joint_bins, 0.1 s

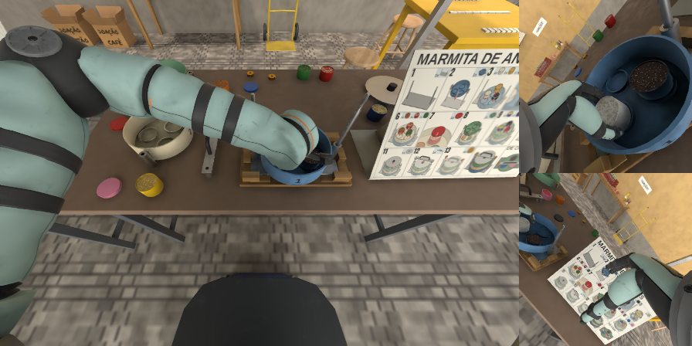R joints 71 140 -34 111 155 -78 23, 400 -411 337, -1 0 -100, 99 17 -1, 81, tips 13 -10 103, 18 89 104, 3 90 105. L joints 115 30 -91 108 89 -98 140, 497 -58 54, 0 0 -100, -100 -1 0, 48, tips 11 -7 104, 18 -68 105, 4 -67 105. Torso joints 130. Base. Head 0 43. Camera 220 -2 437, 51 0 -86, 0 -100 0

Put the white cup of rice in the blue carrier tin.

128 128 128 128 128 128 128 255 128 128 128 128 128 128 128 128 128 127 127 127 128 126 128 129 103 128 128 128 128 128 128 128 128 128 128 128 128 128 128 128
